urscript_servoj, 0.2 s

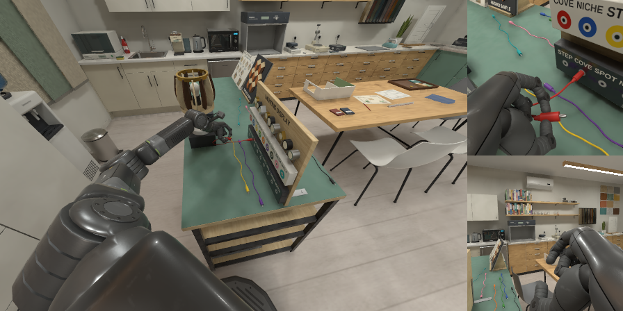R joints 23 46 37 117 98 -75 22, 384 -331 453, 38 79 -49, 78 1 62, 15, tips 17 25 107, 17 68 108, 6 43 75, -10 40 66, -22 39 60. L joints 34 58 -25 80 67 -53 32, 562 432 113, 15 -43 -89, -94 -35 0, 1, tips 17 -35 107, 24 -56 108, 7 -45 62, -10 -44 56, -22 -42 50. Torso joints 372. Base. Head 35 44. Camera 60 48 609, 59 41 -69, 57 -82 0
servoj([0.4086, 0.8074, 0.6394, 2.0476, 1.7109, -1.3126, 0.3817]) # right
rq_move(214) # right
set_thumb([0.017, 0.025, 0.107]) # right
set_index([0.017, 0.068, 0.108]) # right
set_middle([0.006, 0.043, 0.075]) # right
set_ring([-0.010, 0.040, 0.066]) # right
set_little([-0.022, 0.039, 0.060]) # right
servoj([0.5932, 1.0044, -0.4319, 1.3923, 1.1714, -0.9315, 0.5596]) # left
rq_move(253) # left
set_thumb([0.017, -0.035, 0.107]) # left
set_index([0.024, -0.056, 0.108]) # left
set_middle([0.007, -0.045, 0.062]) # left
set_ring([-0.010, -0.044, 0.056]) # left
set_little([-0.022, -0.042, 0.050]) # left
set_torso([0.372])
set_base([0.000, 0.000, 0.0000])
set_head([0.6080, 0.7607])

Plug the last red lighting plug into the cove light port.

set_index([0.017, 0.069, 0.108]) # right
set_middle([0.006, 0.044, 0.075]) # right
set_ring([-0.010, 0.040, 0.067]) # right
set_little([-0.021, 0.039, 0.059]) # right
servoj([0.7780, 0.9062, -0.4878, 1.3011, 0.9686, -1.0286, 0.7336]) # left
rq_move(254) # left
set_thumb([0.020, -0.051, 0.097]) # left
set_index([0.021, -0.042, 0.099]) # left
set_ring([-0.010, -0.043, 0.055]) # left
set_little([-0.022, -0.042, 0.051]) # left
set_base([0.000, 0.000, 0.0002])
set_head([0.6065, 0.7594])
